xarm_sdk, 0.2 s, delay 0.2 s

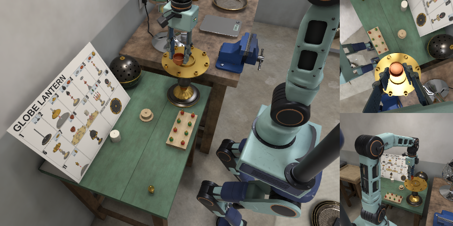R 433 -39 260, 0 1 -100, 100 0 0, 45. Camera 136 575 799, 29 -54 -79, -88 -48 0
arm.set_servo_cartesian([432.7, -38.9, 259.8, 179.7, -0.5, 90.2])
arm.set_gripper_position(275)

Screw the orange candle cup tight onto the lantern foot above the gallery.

arm.set_servo_cartesian([425.7, -85.0, 258.6, 179.8, -0.5, 93.9])
arm.set_gripper_position(216)
